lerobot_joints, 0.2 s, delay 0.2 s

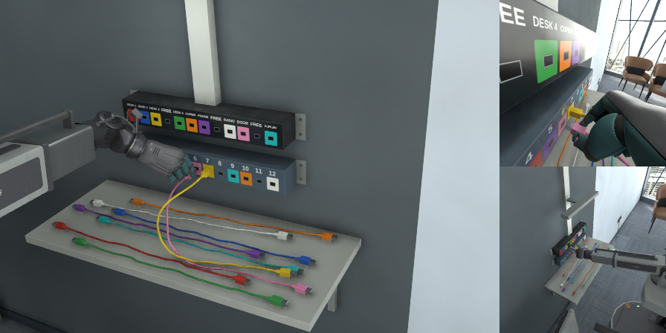R joints -11 81 141 -53 -67 124, 774 -10 147, 53 -8 -85, 3 -99 11, 0, tips 18 44 121, 16 68 123, 7 32 70, -8 29 63, -17 31 56. Torso joints 688. Base. Camera -254 -810 820, 76 45 -46, 49 -87 -5
{"j1.pos": -10.8, "j2.pos": 81.5, "j3.pos": 140.7, "j4.pos": -52.6, "j5.pos": -66.8, "j6.pos": 124.0, "grip.pos": 0, "thumb_x.pos": 17.9, "thumb_y.pos": 43.8, "thumb_z.pos": 121.0, "index_x.pos": 16.1, "index_y.pos": 67.6, "index_z.pos": 122.5, "middle_x.pos": 7.1, "middle_y.pos": 32.5, "middle_z.pos": 69.9, "ring_x.pos": -7.6, "ring_y.pos": 28.5, "ring_z.pos": 63.3, "little_x.pos": -17.0, "little_y.pos": 30.7, "little_z.pos": 55.7, "t1.pos": 688.2, "forward.pos": 0.0, "left.pos": 0.0, "turn_left.pos": 0.0}

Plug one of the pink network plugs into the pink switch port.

{"j1.pos": -10.8, "j2.pos": 81.8, "j3.pos": 144.7, "j4.pos": -52.0, "j5.pos": -67.6, "j6.pos": 122.1, "grip.pos": 0, "thumb_x.pos": 17.9, "thumb_y.pos": 56.8, "thumb_z.pos": 115.0, "index_x.pos": 17.7, "index_y.pos": 54.3, "index_z.pos": 119.5, "middle_x.pos": 7.1, "middle_y.pos": 32.4, "middle_z.pos": 69.5, "ring_x.pos": -8.7, "ring_y.pos": 29.3, "ring_z.pos": 62.4, "little_x.pos": -16.2, "little_y.pos": 30.7, "little_z.pos": 56.3, "t1.pos": 688.2, "forward.pos": 0.1, "left.pos": 0.0, "turn_left.pos": 0.0}
